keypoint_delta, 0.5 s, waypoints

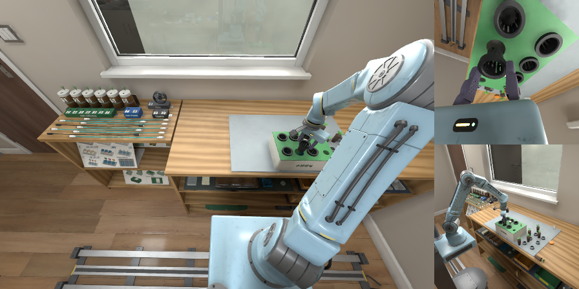R 379 527 455, -1 100 0, -64 0 77, 46. Base. Camera 698, 0 78 63, 100 0 0

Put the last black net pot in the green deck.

R498533499497500504504501496 B500500500
